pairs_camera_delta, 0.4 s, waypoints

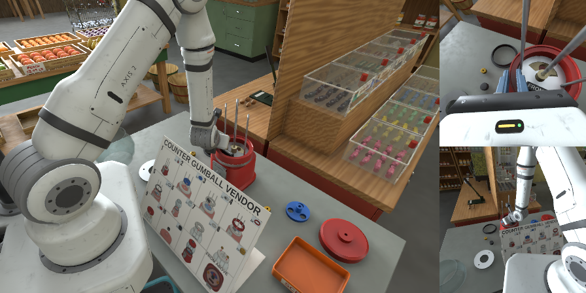R -7 -13 904, 18 9 98, 96 19 -19, 15. Base. Camera 722, 2 -78 -63

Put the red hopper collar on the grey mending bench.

position x=+3 y=-112 z=-88 rotation rx=+0.1 ry=-0.1 rz=-0.5 grip=-15 | base forward=+0 left=+0 turn_left=+0.0
